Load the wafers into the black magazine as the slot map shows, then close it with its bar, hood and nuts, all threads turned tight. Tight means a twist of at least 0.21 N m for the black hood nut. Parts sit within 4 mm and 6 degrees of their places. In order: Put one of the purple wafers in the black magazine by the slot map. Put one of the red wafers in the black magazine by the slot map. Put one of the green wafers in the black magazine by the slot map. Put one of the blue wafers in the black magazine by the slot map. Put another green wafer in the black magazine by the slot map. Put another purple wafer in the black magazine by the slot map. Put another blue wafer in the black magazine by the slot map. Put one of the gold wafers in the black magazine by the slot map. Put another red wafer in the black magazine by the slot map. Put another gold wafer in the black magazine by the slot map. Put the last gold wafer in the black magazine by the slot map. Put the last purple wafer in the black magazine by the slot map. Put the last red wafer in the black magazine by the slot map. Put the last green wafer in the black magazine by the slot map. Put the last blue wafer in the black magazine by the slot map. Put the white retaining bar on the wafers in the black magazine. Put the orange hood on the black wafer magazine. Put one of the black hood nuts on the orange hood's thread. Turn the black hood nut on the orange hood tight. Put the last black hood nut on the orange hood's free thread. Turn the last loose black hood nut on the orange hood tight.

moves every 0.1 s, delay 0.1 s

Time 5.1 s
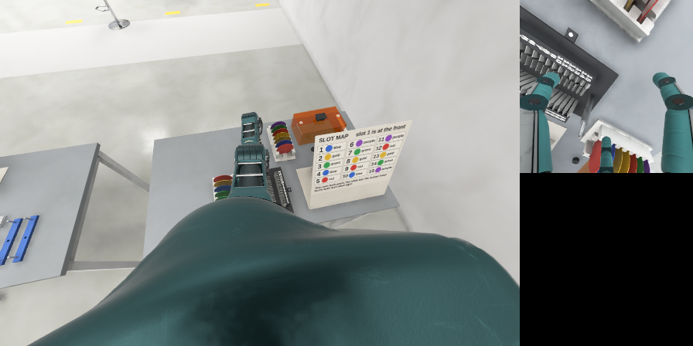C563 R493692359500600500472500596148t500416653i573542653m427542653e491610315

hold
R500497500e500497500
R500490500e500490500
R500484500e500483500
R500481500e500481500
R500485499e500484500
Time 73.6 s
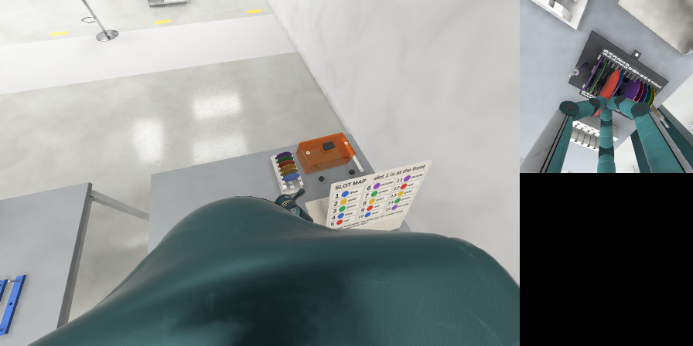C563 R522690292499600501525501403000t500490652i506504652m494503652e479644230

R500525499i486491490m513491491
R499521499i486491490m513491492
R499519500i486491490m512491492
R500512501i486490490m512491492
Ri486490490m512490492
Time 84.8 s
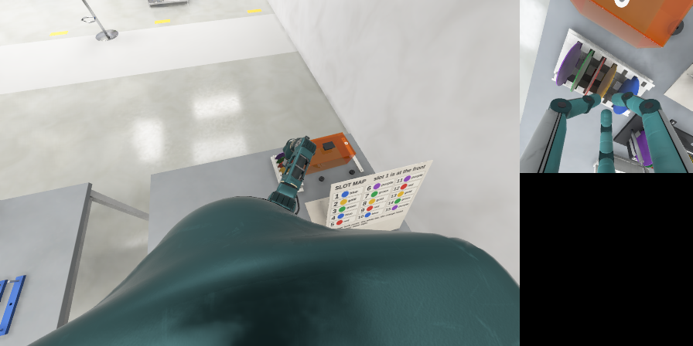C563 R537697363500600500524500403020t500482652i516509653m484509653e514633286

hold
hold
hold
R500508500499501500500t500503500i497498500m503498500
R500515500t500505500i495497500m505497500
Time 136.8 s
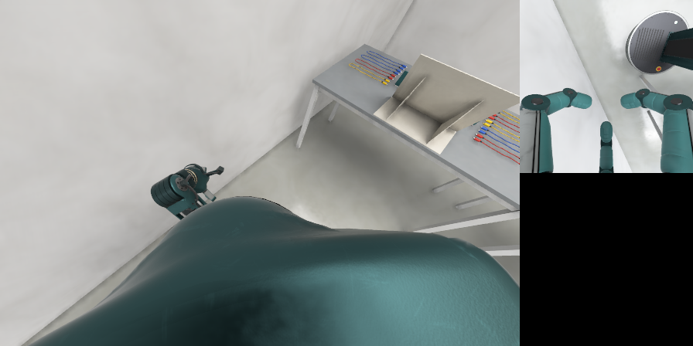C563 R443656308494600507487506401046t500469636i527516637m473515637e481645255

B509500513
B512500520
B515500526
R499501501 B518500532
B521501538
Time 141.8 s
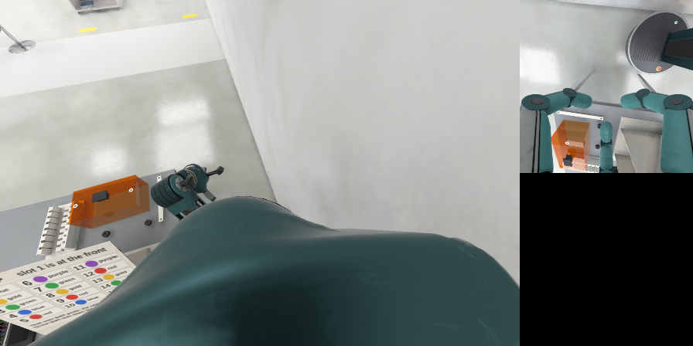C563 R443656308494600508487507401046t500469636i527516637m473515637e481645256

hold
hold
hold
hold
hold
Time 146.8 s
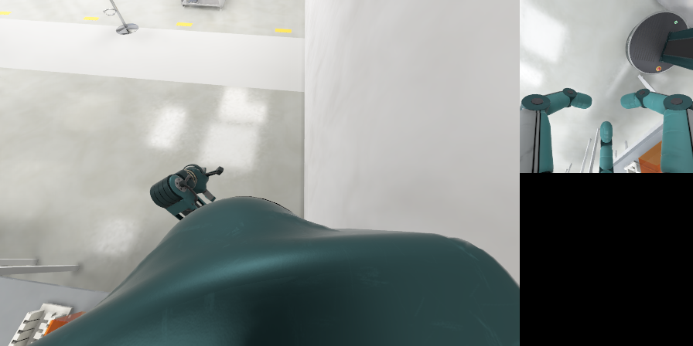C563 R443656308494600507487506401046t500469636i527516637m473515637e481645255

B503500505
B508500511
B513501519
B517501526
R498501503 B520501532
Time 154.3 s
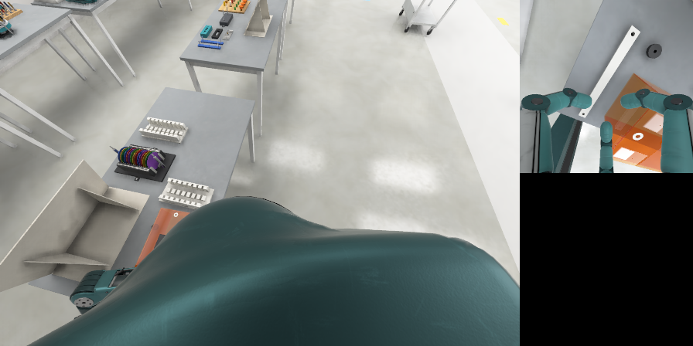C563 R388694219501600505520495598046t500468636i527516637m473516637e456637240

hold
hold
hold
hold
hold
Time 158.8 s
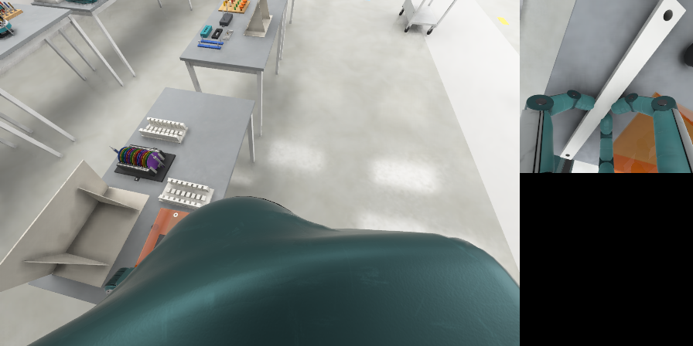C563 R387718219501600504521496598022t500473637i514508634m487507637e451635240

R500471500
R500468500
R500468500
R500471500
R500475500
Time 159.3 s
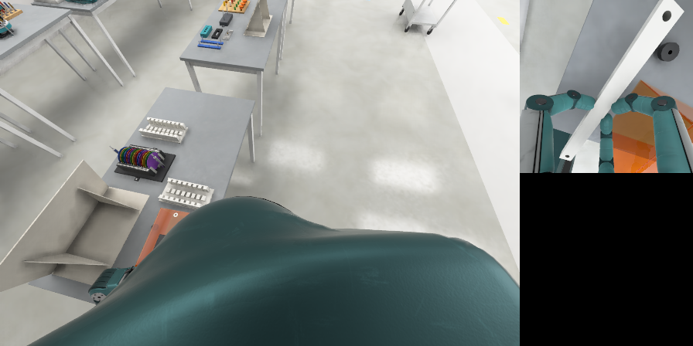C563 R387702219500600504521496598022t500473637i514508634m487507637e456637240

R500478501m507494494
R500477502t500509495i497497498m507494494
R502473505500502500500m507494494
R504469509500503500500m507494494
R509465518500505499500i497497498m507494494
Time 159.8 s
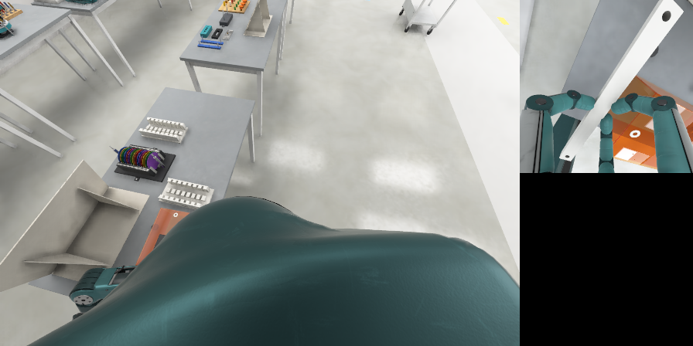C563 R388688221500600504523496597022t500473636i514508635m487507637e457638241

R513464528500508499500i497497498m507494494
R517469538500509500500i497497498m507494494
R520477544500509501500i497497498m507494494
R521485548500510501500i497497498m506493494
R522491549500510501500i497497498m506493494
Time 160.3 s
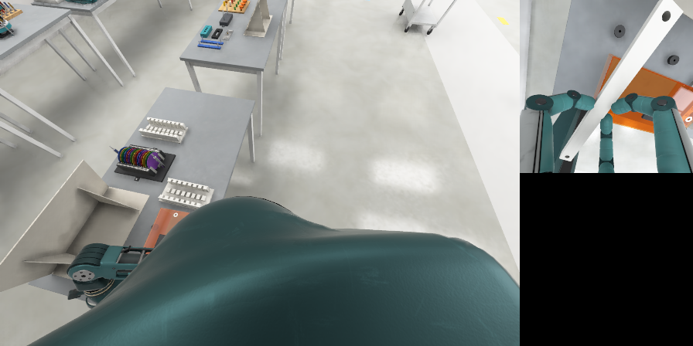C563 R395673236500600504535497594022t500473636i514508635m487507637e462640247

R523495550501509503500i498497498m506493494
R522498550501509504500i498497498m506493494
R523500550502510504500i498497498m506493495
R523500550502510505500i498497498m506493495
R523500549503510505500i498497499m506493495
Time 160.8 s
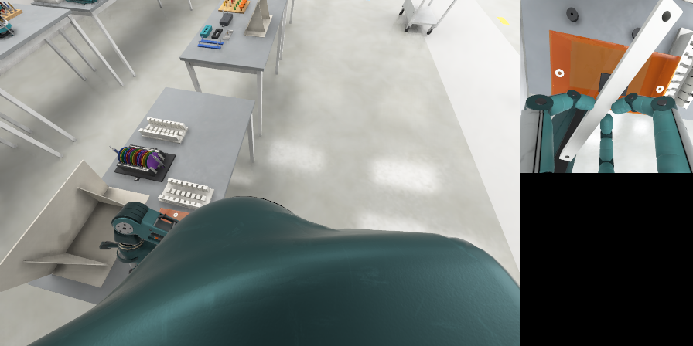C563 R406671263494600505551499586022t500473636i514508635m487507637e473643253

R522500549503509504500i498497499m506493495
R522501550504509503500i498497499m506493495
R522501549504510503500i498497498m506493494
R522500549504510502500i498497498m506493495
R522500549503510501500i498497498m506493494
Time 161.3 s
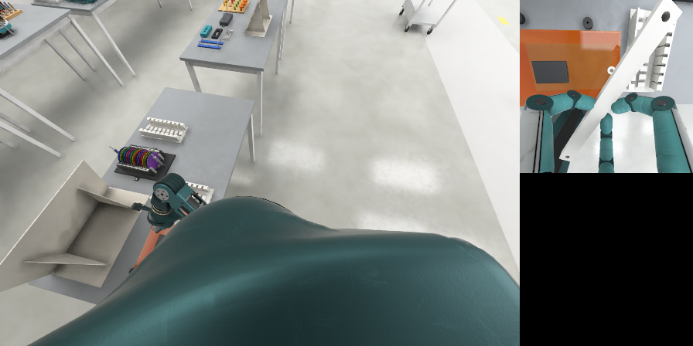C563 R420671292487598512567500574022t500473636i514508635m487507637e481644258

R522500550502510500500i498497498m506493494
R521500550502510499500i498497498m505493494
R521500550502510498500i499497499m505493495
R522499550502509498500i499497499m505492495
R522499549501509499500i499497499m505492495
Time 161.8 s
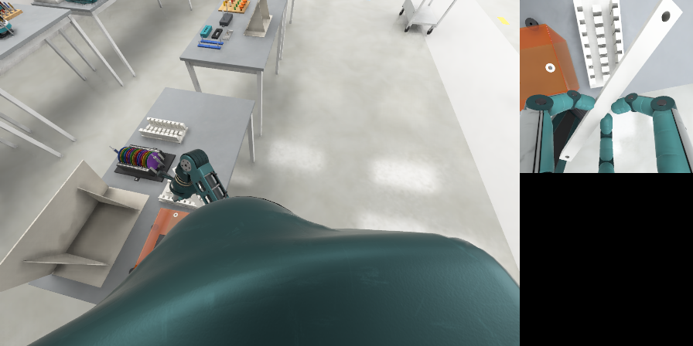C563 R431671319491598517580497560022t500473636i514508635m487507637e481642270

R522499549499510498500i499497499m505492495
R521499550497510497500i499497499m505492495
R521500550494509495500i499497499m505492495
R520503547492507495500i499497499m505492495
R518505542492504495500t500510494i499497498m505492495
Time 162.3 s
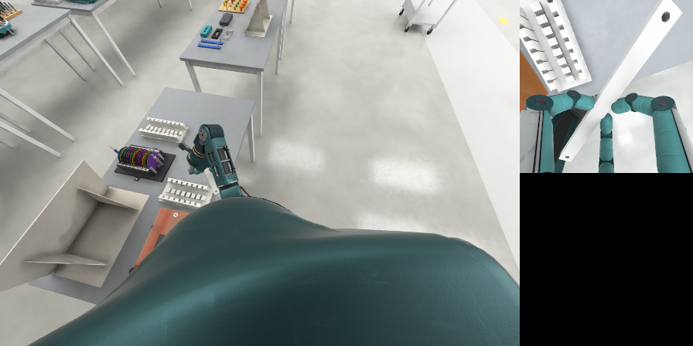C563 R442671343498599513588496548022t500474636i514508635m487507637e480635286

R513509530494502496500i499497498m505492495
R507512517496501498500i499497498m505492495
R503509506498500499500i499497499m505492495
Ri499497499m505492495
Ri499497499m505492495
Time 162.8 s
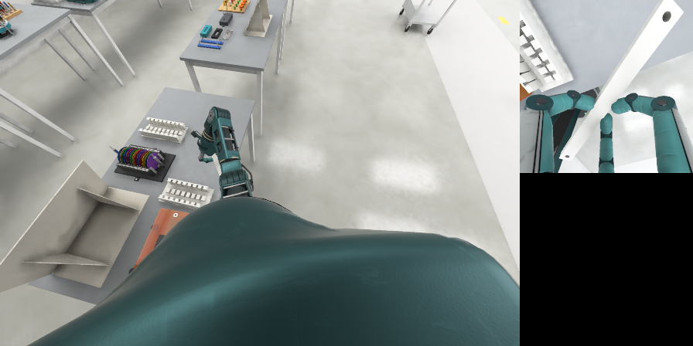C563 R448676357504600501590496544022t500474636i514508635m487507637e479624300

Ri499497499m505492495
Ri499497499m505492495 B501500499
Ri499497499m505492495 B506500492
Ri499497499m505492495 B515500479
Ri499497499m505492495 B526499463
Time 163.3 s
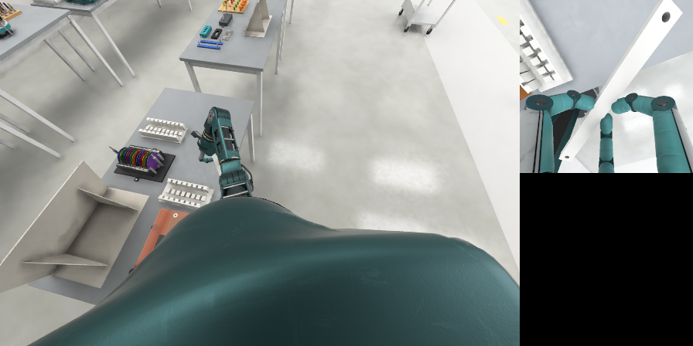C563 R448675357504600502589495544022t500474636i515508635m487507637e479624301

R501502504i500497499m505492495 B536498449
Ri500497499m505492495 B544497438
Ri500497499m505492495 B550497432
Ri500496499m505492495 B553497429
Ri500496499m505492495 B553496428
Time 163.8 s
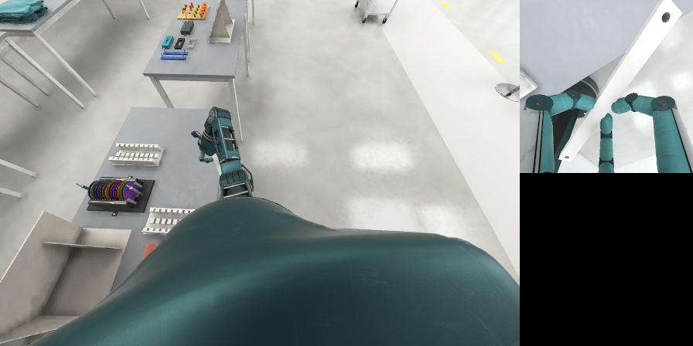C563 R449676357504600502589495544022t500474636i515508635m487507637e481624303

Ri500496499m505492495 B551496429
Ri500496499m505492495 B546497437
Ri500496499m505492495 B540498448
Ri500496499m505493495 B531498459
Ri500496499m505493495 B521499472
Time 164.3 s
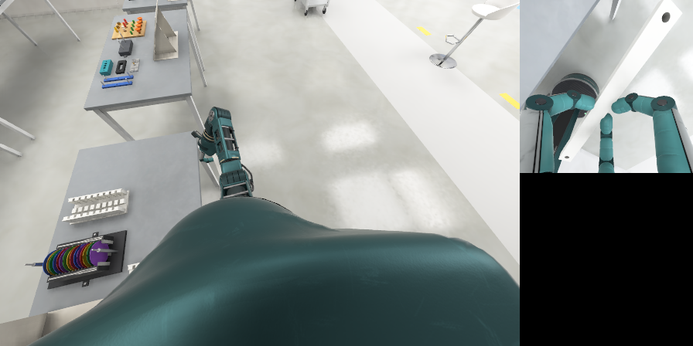C563 R449676356504600502589496544022t500474636i515508635m487507637e480624301

Ri500496499m505493495 B510499488
R499497496i500496499m505493495 B503499501
Ri500496499m505493495 B502500509
Ri500496499m505493495 B505500517
Ri500496499m505493495 B508500524
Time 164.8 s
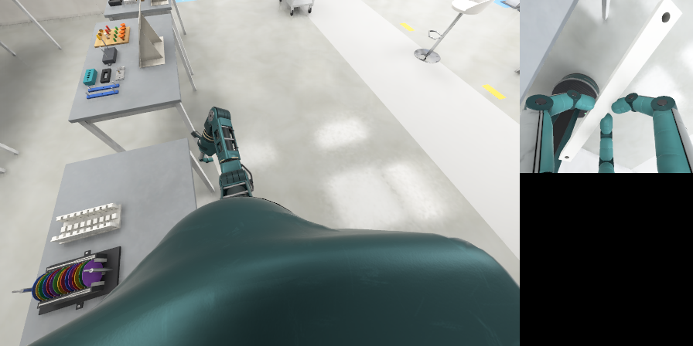C563 R448675357504600502589496544022t500474636i515508635m487507637e478624302

R499502502i500496499m505493495 B511500532
Ri500496499m505493495 B513500539
Ri500496499m505493495 B516500547
R499499499i500496499m505493495 B518500553
R498499499i500496499m505493495 B520501559
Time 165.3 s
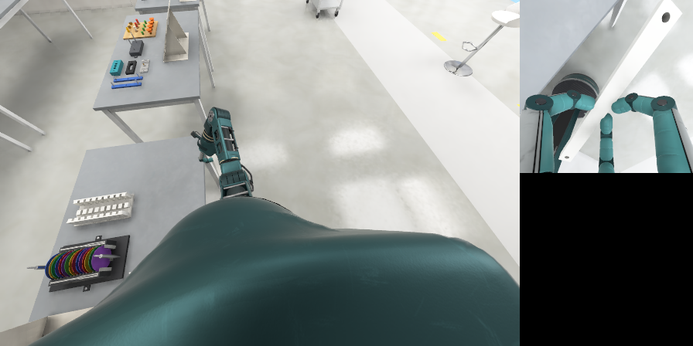C563 R448676357504600502589496544022t500474636i515508635m487507637e479624300

Ri500496498m505493495 B521501565
Ri500496498m505493495 B523501570
Ri500496499m505493495 B525501574
Ri500496499m505493495 B526502579
Ri500496499m505493495 B527502583
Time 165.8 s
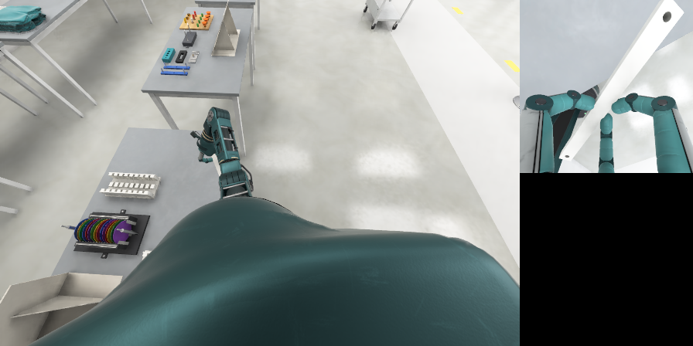C563 R448676357504600502589496544022t500474636i515508635m487507637e479624300

Ri500496499m505493495 B528502585
Ri500495499m505493495 B529502586
R499500500i500495499m505493495 B529503588
Ri500495499m505493495 B529503588
Ri500495499m505493495 B529503587
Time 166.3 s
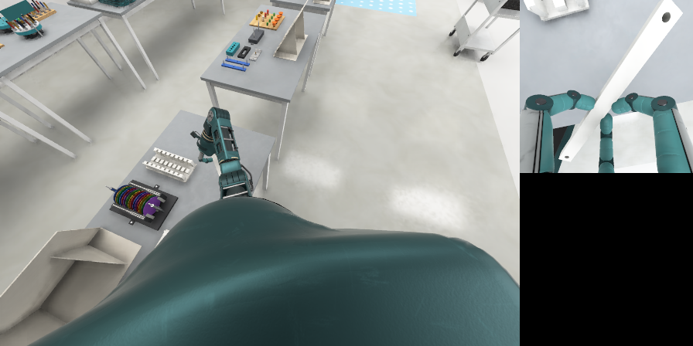C563 R448676356504600502589496544022t500474636i515508635m487507637e476624301

Ri500495499m505493495 B529503584
Ri500495499m505493495 B529503582
Ri500495499m505493495 B528502579
Ri500495498m505493495 B526502576
Ri500495498m505493495 B525502573
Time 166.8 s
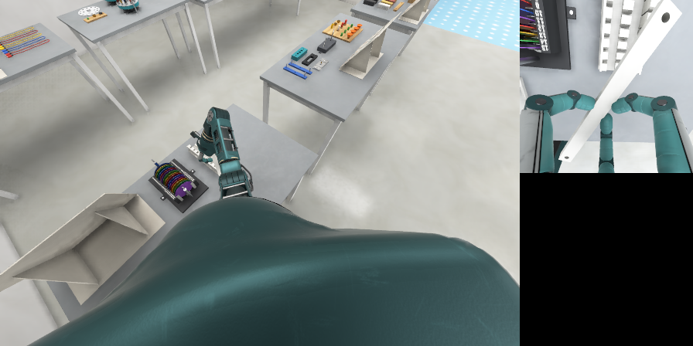C563 R448676357504600502589496544022t500474636i515508635m487507637e479624300

Ri500495498m505493495 B523502568
Ri500495499m505493495 B522502562
Ri500495499m505493495 B520502557
R501499500i500495499m505493495 B518501551
Ri500495499m505493495 B515501544
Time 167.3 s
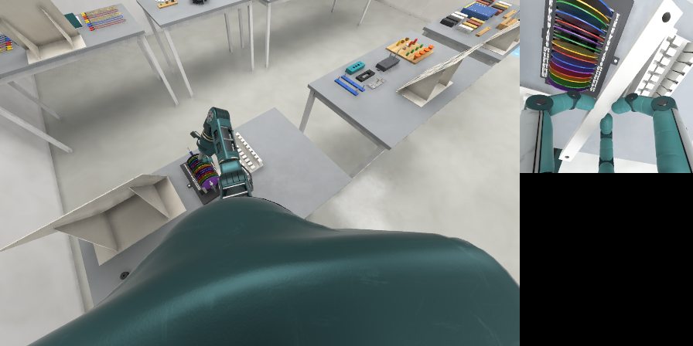C563 R448676357504600502589495544022t500474636i515508635m487507637e478624300

Ri500495499m505493495 B513501538
R501499499i500495498m505493495 B511501532
Ri500495498m505493495 B509501524
Ri500495498m505493495 B506501517
R502500500i500495499m505493495 B503501509
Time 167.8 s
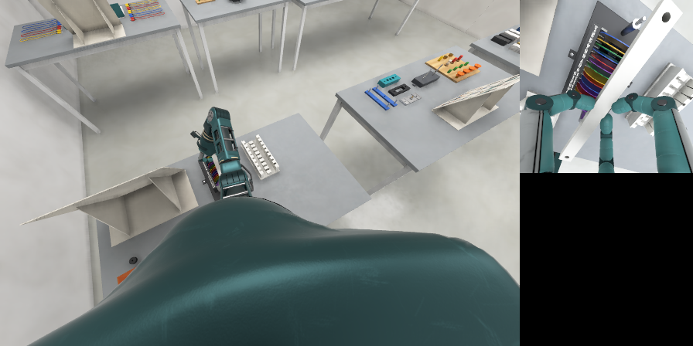C563 R448676357504600502589495544022t500474636i515508635m487507637e479624300

Ri500495499m505493495
R501499499i500495499m505493495
Ri500495499m505493495
Ri500495498m505493495
Ri500495498m505493495
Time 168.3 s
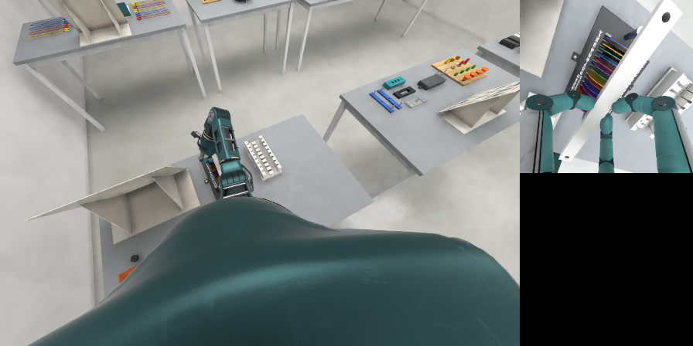C563 R448676357504600502589496544022t500474636i515508635m487507637e479624300

Ri500495498m505493495
Ri500495499m505493495
Ri500495499m505493495
Ri500495499m505493495
Ri500495499m505493495
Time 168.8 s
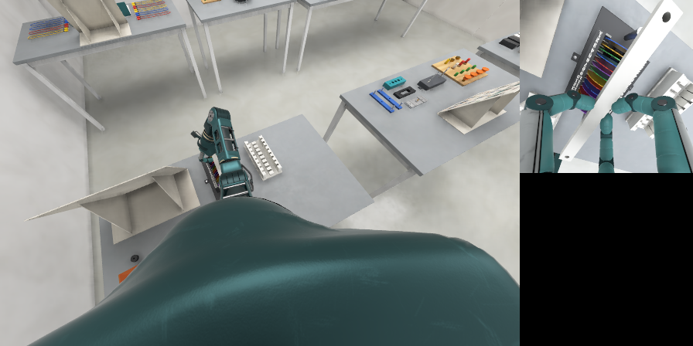C563 R448676357504600502589496544022t500474636i515508635m487507637e479624300

R501503501i500495498m505493495 B500500500
R503510503502499499500i500495498m505493495
R504515504503498499500i500495498m505493495
R503515503502498499500i500495499m505493495
R503511502502499499500i500495499m505493495
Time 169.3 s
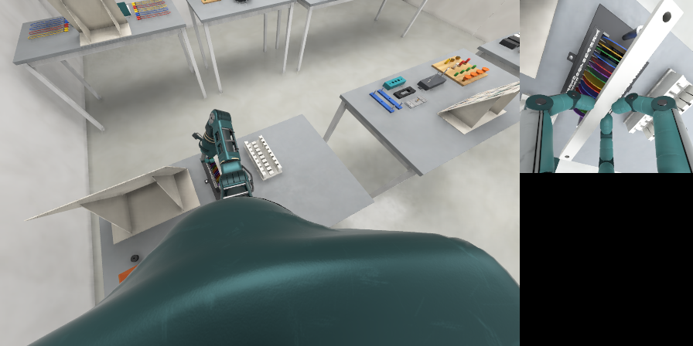C563 R449679358505600504589494546022t500474636i515508635m487507637e480625300

Ri500495499m505493495
Ri500495499m505493495
Ri500495498m505493495
Ri500495498m505493495
R500501500i500495498m505493495
